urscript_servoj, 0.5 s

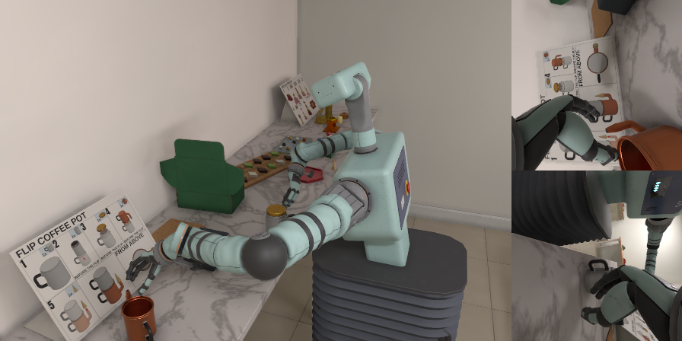R joints 29 78 -30 130 122 -54 -76, 382 -170 62, 43 32 -84, -49 87 8, 25, tips 13 21 104, 17 58 105, 3 59 105. L joints 44 97 -45 110 52 -45 26, 560 472 111, 34 57 -75, -86 51 0, 56, tips 13 -5 105, 18 -73 106, 4 -74 105. Torso joints 173. Base. Camera -120 1182 832, 38 -83 -40, -91 -40 -3
servoj([0.5128, 1.3594, -0.5192, 2.2772, 2.1270, -0.9428, -1.3315]) # right
rq_move(177) # right
set_thumb([0.013, 0.021, 0.104]) # right
set_index([0.017, 0.058, 0.105]) # right
set_middle([0.003, 0.059, 0.105]) # right
servoj([0.7598, 1.6920, -0.7813, 1.9170, 0.9045, -0.7865, 0.4561]) # left
rq_move(79) # left
set_thumb([0.013, -0.005, 0.105]) # left
set_index([0.018, -0.073, 0.106]) # left
set_middle([0.004, -0.074, 0.105]) # left
set_torso([0.173])
set_base([0.000, 0.000, 0.0000])

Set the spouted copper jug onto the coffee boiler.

servoj([0.5138, 1.3648, -0.5145, 2.2824, 2.1297, -0.9414, -1.3286]) # right
rq_move(178) # right
set_index([0.018, 0.057, 0.105]) # right
servoj([0.7411, 1.6276, -0.8345, 1.8410, 0.7681, -0.7186, 0.4869]) # left
rq_move(77) # left
set_index([0.018, -0.074, 0.106]) # left
set_middle([0.003, -0.073, 0.105]) # left
set_torso([0.172])
